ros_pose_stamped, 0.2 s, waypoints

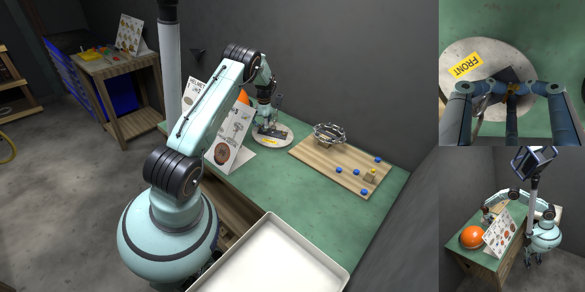R 273 565 34, 7 -2 -100, -22 98 -4, 11, tips 0 -17 132, 11 6 131, -9 5 132. Base. Camera 144 -386 738, -7 75 -66, 100 9 -1
pose: {position: {x: 0.2727, y: 0.5649, z: 0.0342}, orientation: {x: -0.109, y: 0.993, z: -0.015, w: 0.032}}
gripper: {position: 0.0105}
thumb: {thumb_x: 0.0000, thumb_y: -0.0167, thumb_z: 0.1320}
index: {index_x: 0.0111, index_y: 0.0062, index_z: 0.1314}
middle: {middle_x: -0.0093, middle_y: 0.0047, middle_z: 0.1324}
base: {forward: 0.0000, left: 0.0000, turn_left: 0.000}

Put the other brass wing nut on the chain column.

pose: {position: {x: 0.2732, y: 0.5640, z: 0.0292}, orientation: {x: -0.105, y: 0.994, z: -0.015, w: 0.032}}
gripper: {position: 0.0000}
thumb: {thumb_x: 0.0000, thumb_y: -0.0119, thumb_z: 0.1296}
index: {index_x: 0.0060, index_y: 0.0014, index_z: 0.1275}
middle: {middle_x: -0.0033, middle_y: 0.0014, middle_z: 0.1285}
base: {forward: -0.0005, left: -0.0002, turn_left: 0.000}
